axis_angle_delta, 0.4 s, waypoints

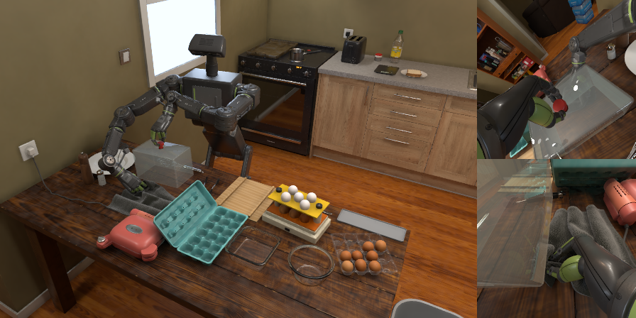R 474 -212 790, -56 13 -82, 40 91 -14, 3, tips 19 31 126, 26 50 126, 4 48 124, -11 43 56, -22 42 51. L 392 -133 1022, 2 1 -100, -95 30 -2, 24, tips 16 -27 124, 23 -66 126, 7 -67 125, -10 -43 56, -22 -42 51. Base. Camera 1808 750 1910, -81 -27 -52, -32 95 1

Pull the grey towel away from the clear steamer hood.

right position: 0.0 0.0 -0.2; rotation: -0.07 -0.67 0.74 0.1; gripper: 0.0; thumb: -0.1 3.0 -1.2; index: -0.6 -1.3 -0.5; middle: 0.1 -0.8 -0.5; ring: 0.0 0.0 0.0; little: 0.1 0.0 0.1
left position: -0.1 0.0 0.2; gripper: 0.9; thumb: 0.1 -1.9 -0.6; index: -0.2 1.3 -0.5; middle: 0.0 1.0 -0.4; ring: 0.0 0.1 0.0; little: 0.1 0.0 0.0
base: 0.0 0.0 0.0
